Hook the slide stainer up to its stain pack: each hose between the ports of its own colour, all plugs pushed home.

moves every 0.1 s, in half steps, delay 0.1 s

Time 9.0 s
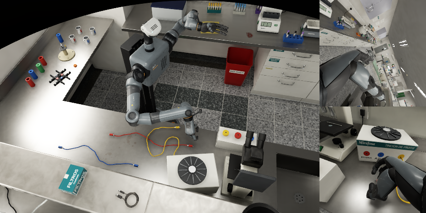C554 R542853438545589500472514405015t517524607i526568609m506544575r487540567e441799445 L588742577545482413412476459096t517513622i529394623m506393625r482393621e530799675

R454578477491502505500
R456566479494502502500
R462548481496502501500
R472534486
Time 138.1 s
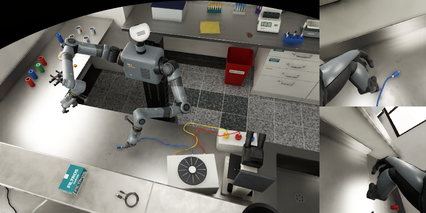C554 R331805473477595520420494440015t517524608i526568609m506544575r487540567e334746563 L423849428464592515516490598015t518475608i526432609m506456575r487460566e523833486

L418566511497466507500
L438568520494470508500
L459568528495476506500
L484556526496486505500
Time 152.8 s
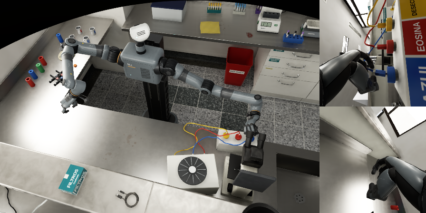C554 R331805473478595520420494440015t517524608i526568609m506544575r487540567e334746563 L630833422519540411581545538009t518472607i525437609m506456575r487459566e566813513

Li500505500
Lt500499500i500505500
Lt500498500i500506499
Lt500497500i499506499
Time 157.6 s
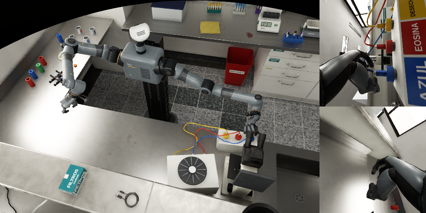C554 R331805473478595520420494440015t517524608i526568609m506544575r487540567e334746563 L631833422519541411581545538017t518477609i526430609m506457575r487460566e566811513

L498484519
L496468533
L495456531
L497452516
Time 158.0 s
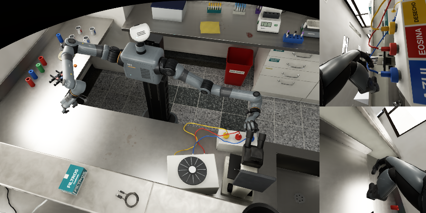C554 R331805473478595520420494440015t517524608i526568609m506544575r487540567e334746563 L631829427519541411581545538015t518476608i526432609m506457575r487460567e566816517

L498470505e503498512
hold
L501500498
hold
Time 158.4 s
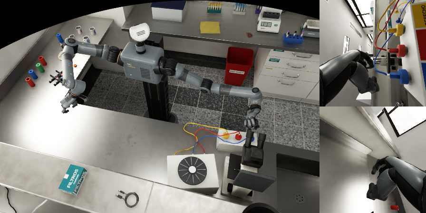C554 R331805473478595520420494440015t517524608i526568609m506544575r487540567e334746563 L630823428519541411581545538015t518476608i526432609m506457575r487460567e566817520

L498498504
L490492526
L482484551
R499500502 L473478571
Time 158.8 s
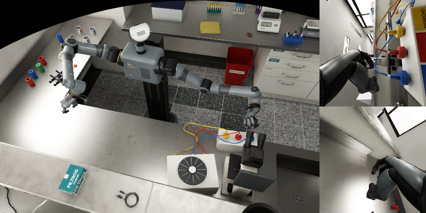C554 R331805473478595520420494440015t517524608i526568609m506544575r487540567e334746563 L629821434519541411581545538015t518475608i526432609m506457575r487460567e564822524

L469474583
L468474586
L469474585
L472476577
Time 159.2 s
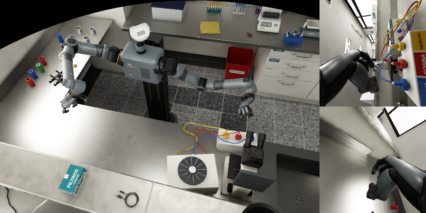C554 R331805473478595520420494440015t517524608i526568609m506544575r487540567e334746563 L623816450520541411581545539015t518475608i526432609m506457575r487460567e560829534

L475480570
L480484555
L486488540
L494494519
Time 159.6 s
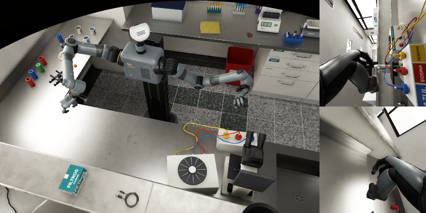C554 R331805473478595520420494440015t517524608i526568609m506544575r487540567e334746563 L618812463520541411581545539015t518475608i526432609m506457575r487460567e556834543

hold
hold
hold
hold
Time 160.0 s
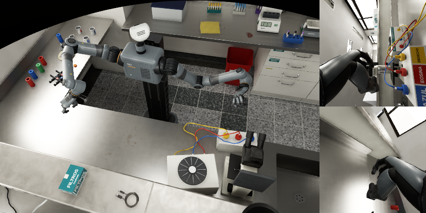C554 R331805473478595520420494440015t517524608i526568609m506544575r487540567e334746563 L618812465519541411581545538015t518475608i526432609m506457575r487460567e556835545

hold
hold
hold
hold
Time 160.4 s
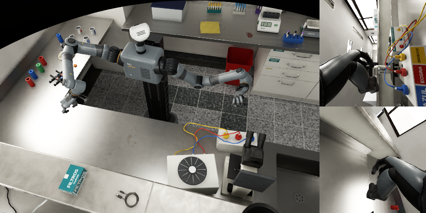C554 R331805473478595520420494440015t517524608i526568609m506544575r487540567e334746563 L617812465519541411581545538015t518475608i526432609m506457575r487460567e556835545

hold
hold
hold
hold
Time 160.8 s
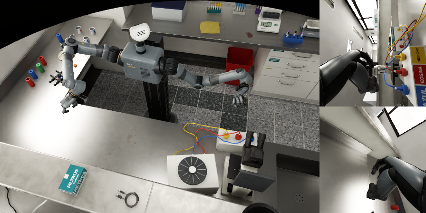C554 R331805473478595520420494440015t517524608i526568609m506544575r487540567e334746563 L618812465519541411581545538015t518475608i526432609m506457575r487460567e556835545

done
